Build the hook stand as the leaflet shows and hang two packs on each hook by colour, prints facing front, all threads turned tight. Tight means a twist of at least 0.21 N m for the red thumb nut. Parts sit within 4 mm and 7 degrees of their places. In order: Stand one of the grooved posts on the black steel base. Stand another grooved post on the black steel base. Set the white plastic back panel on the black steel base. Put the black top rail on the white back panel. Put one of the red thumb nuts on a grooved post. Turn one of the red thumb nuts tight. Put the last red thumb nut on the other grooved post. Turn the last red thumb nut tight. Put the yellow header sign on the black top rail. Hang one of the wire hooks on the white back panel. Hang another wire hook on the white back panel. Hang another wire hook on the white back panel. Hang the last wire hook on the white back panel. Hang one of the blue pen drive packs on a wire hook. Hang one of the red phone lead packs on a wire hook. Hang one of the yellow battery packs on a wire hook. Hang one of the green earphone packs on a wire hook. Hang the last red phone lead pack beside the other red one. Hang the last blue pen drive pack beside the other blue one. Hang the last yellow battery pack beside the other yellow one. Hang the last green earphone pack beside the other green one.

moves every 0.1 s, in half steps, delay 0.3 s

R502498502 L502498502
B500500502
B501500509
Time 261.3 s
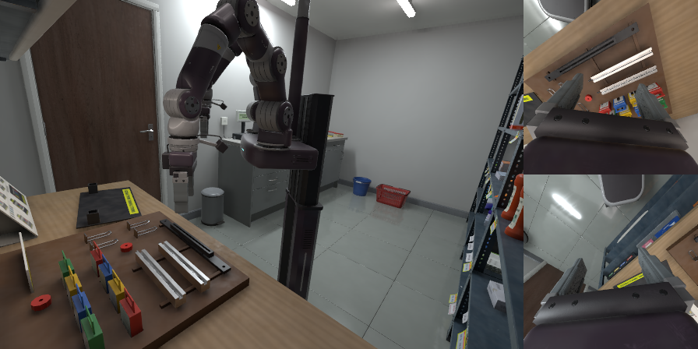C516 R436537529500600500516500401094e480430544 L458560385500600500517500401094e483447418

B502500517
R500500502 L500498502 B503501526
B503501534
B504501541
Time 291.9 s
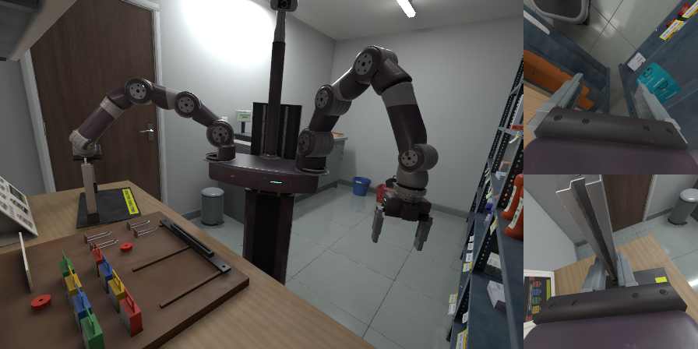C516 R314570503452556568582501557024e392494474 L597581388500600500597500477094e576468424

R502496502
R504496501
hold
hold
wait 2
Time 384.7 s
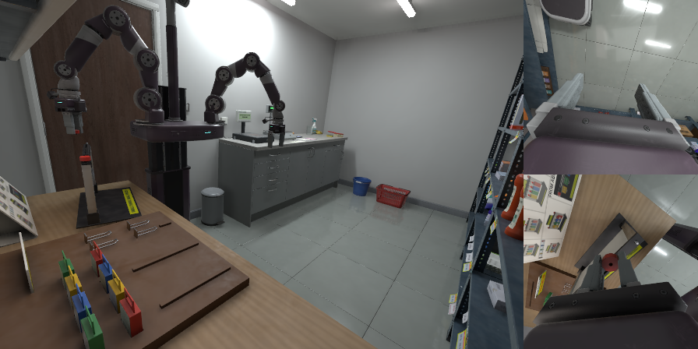C516 R316538491501600499504501600028e353429515 L525556599500600500567500575094e483443598

R499520506
hold
R500500500
hold
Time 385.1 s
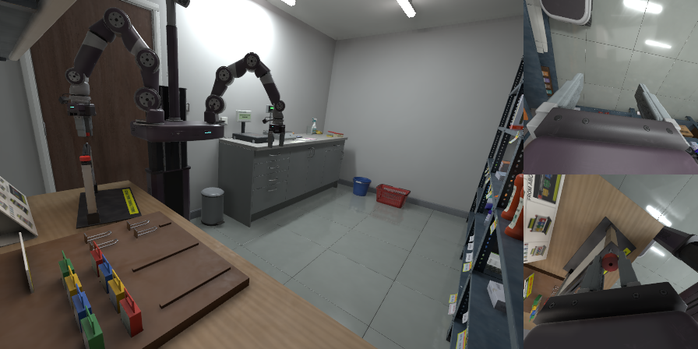C516 R315544503501600500502500600028e350430518 L525556599500600500567500575094e483443598

hold
hold
hold
hold
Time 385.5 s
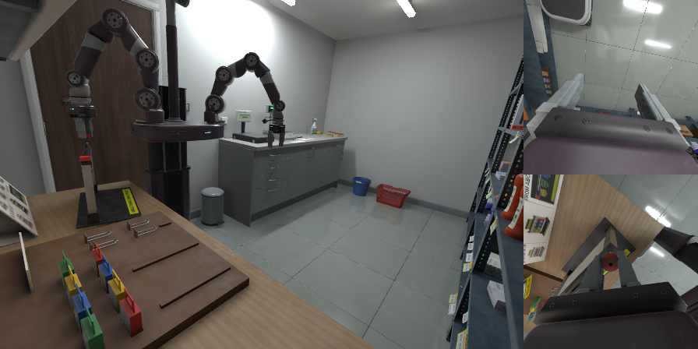C516 R315544503501600500502500600028e350430518 L525556599500600500567500575094e483443598

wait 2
R500504500
R500508498
R500510498500500498500
R500510498
R500510500
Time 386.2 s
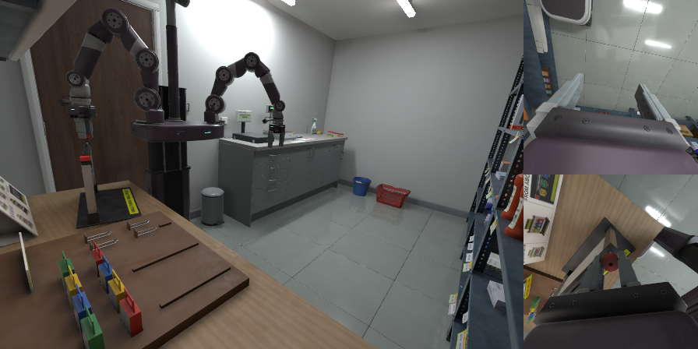C516 R315545503501600500502500600028e349430518 L525556599500600500567500575094e483443598

R502510500
R502510500
R500510500
R500510500
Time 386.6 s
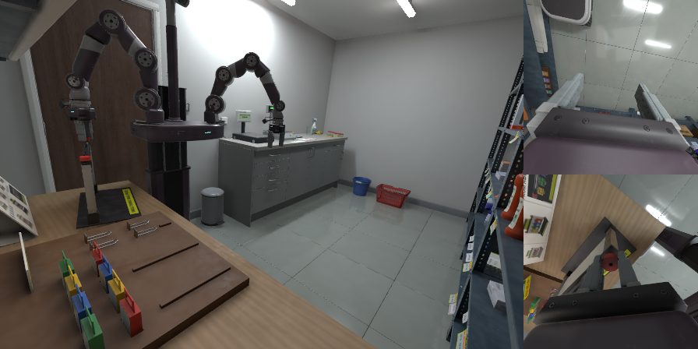C516 R315547503502600500502500600028e347431517 L525556599500600500567500575094e483443598

R500510500
R500510500
R500510500
R500500500
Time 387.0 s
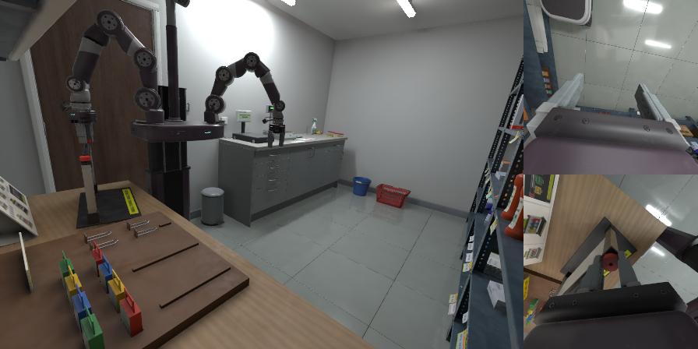C516 R315550503502600500502500600028e345432516 L525556599500600500567500575094e483443598

hold
hold
hold
hold
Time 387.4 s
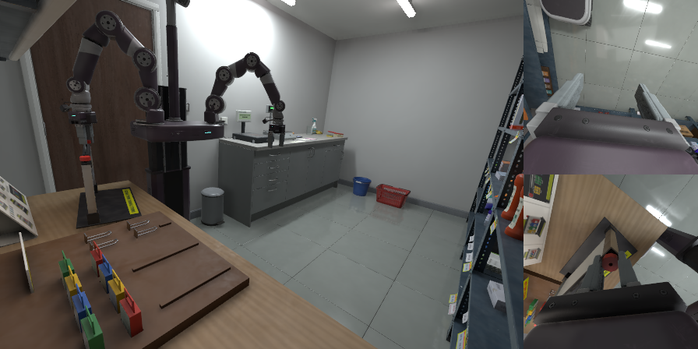C516 R315550503502600500502500600028e345433516 L525556599500600500567500575094e483443598

hold
R500500500500502500500
R500500498500532500500
R500500498500576500500
R500500500500600500500
R500500500502604500500
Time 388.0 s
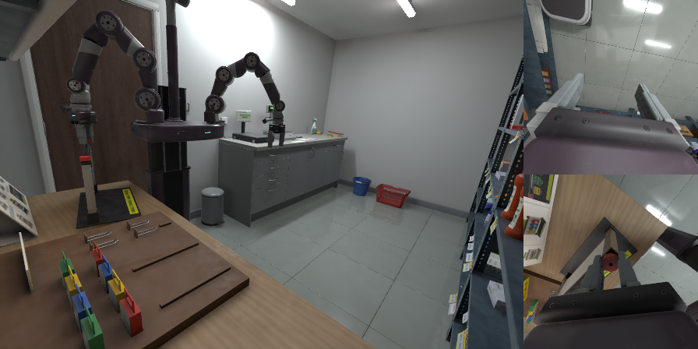C516 R315550503502600500512500599028e345433516 L525556599500600500567500575094e483443598

R500500500502604500500
R500500500502606500500
R500502500502604498500
R500502500502606498500
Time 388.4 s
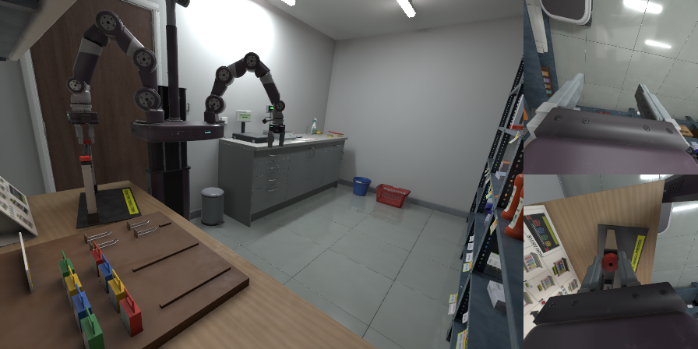C516 R315550503501600499579500561028e345433516 L525556599500600500567500575094e483443598

R500502500502606498500
R500502498502606498500
R500500498502606498500
R500500500502606498500
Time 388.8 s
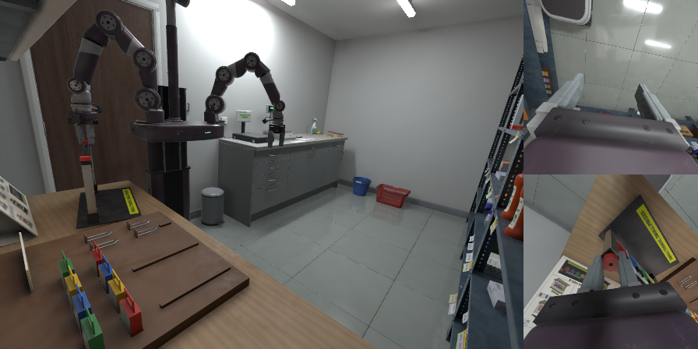C516 R315550503501600499599499485028e345432516 L525556599500600500567500575094e483443598

R500500500502606498500
R500502500502604498500
R500500498502606498500
R500500500502606500500
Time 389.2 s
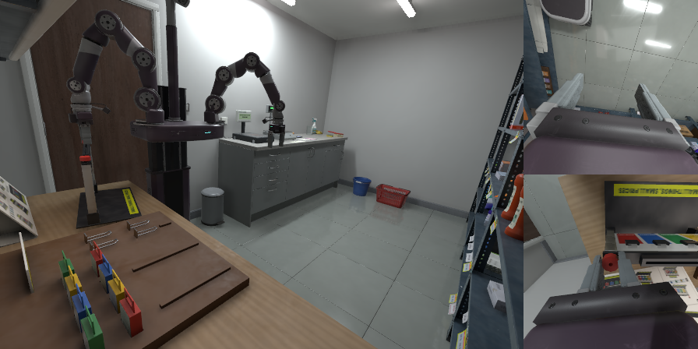C516 R315550503501600500557499418028e344432516 L525556599500600500567500575094e483443598

R500502500502606500500
R500500500502606500500
R500500500502604500500
R500500500502606500500
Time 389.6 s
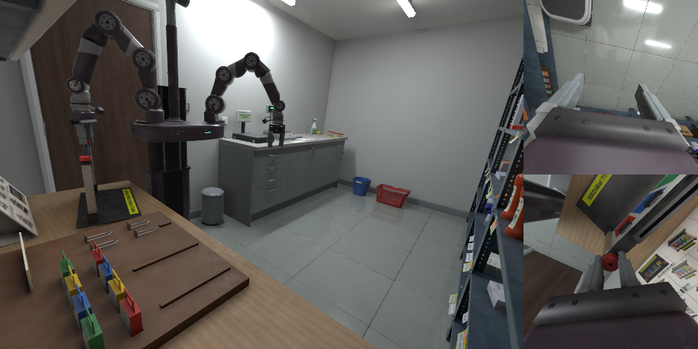C516 R315550503501600499489500401028e344432516 L525556599500600500567500575094e483443598

R500500500502606500500
R500502500502604498500
R502500500502606498500
R502500500502604498500
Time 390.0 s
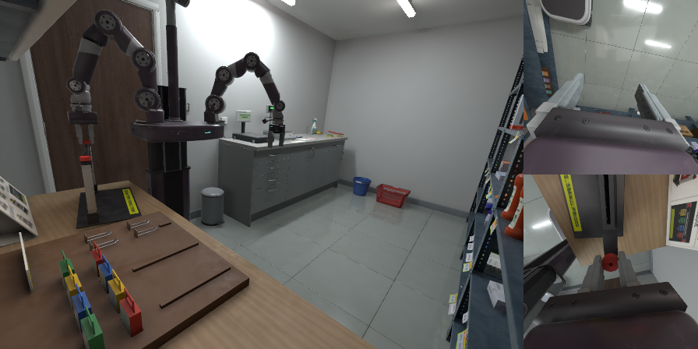C516 R315550503501600499415500448028e344432516 L525556599500600500567500575094e483443598

R500500500502604498500
R500502500502606498500
R502500500502606498500
R502500500502606500500
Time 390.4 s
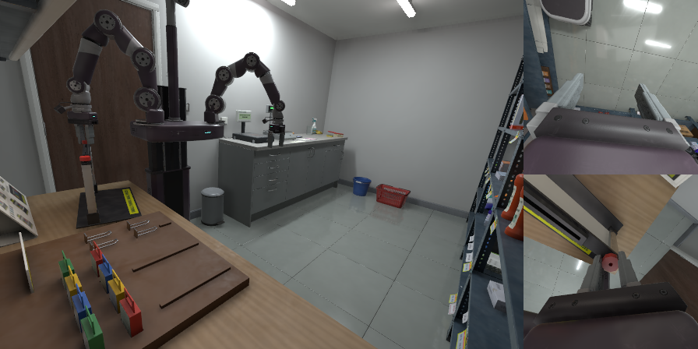C516 R315551503501600499403501526028e344432515 L525556599500600500567500575094e483443598

R500500498500574500500
R500500500500530500500
hold
hold
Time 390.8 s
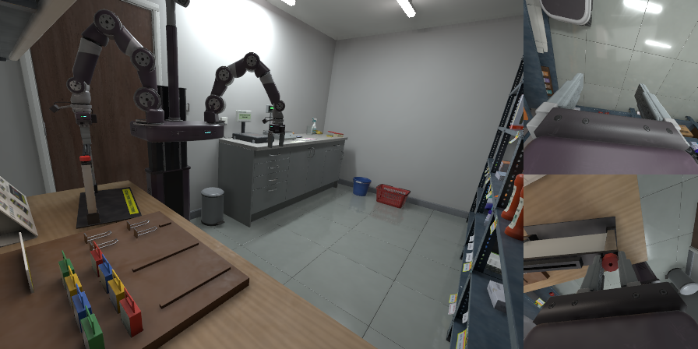C516 R315551503501600500441501581028e344432515 L525556599500600500567500575094e483443598

R500500498500498498510
R500500498500498498508
hold
R500500500500468502500
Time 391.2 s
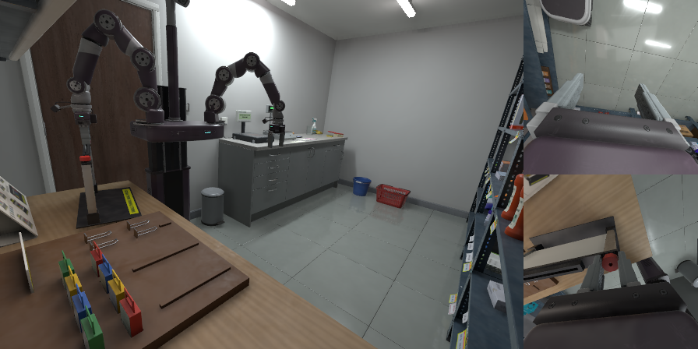C516 R315551503502600499447501584038e344432515 L525556599500600500567500575094e483443598

R500498500498422502500
R500498500498396500500
R500500500500392500500
R500500500498390500500
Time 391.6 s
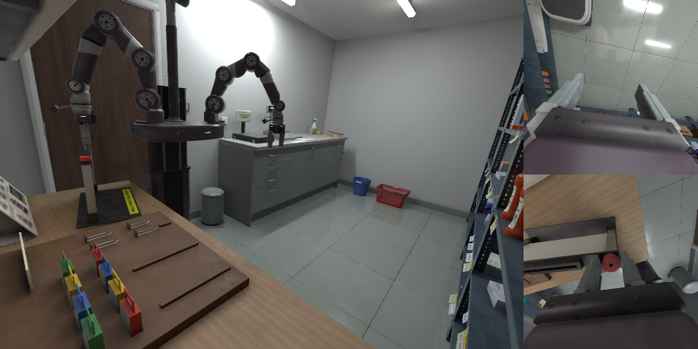C516 R315551503501600499425501566036e344432515 L525556599500600500567500575094e483443598

R500500500498390500500
R500498500498392500500
R500498500498392500500
R500500500500392500500
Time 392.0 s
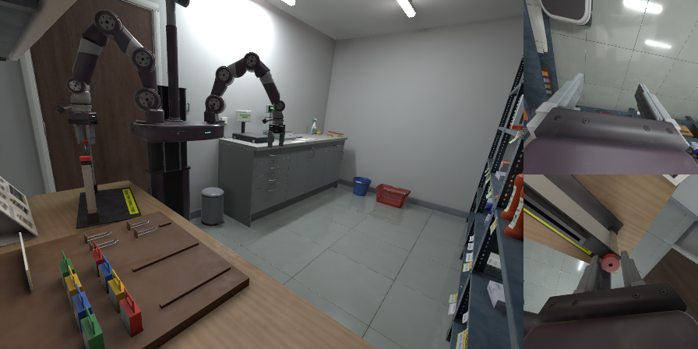C516 R315551503501600499401501488036e344432515 L525556599500600500567500575094e483443598

R500500500500390500500
R500500500498390500500
R498500500498392500500
R500498500500392500500
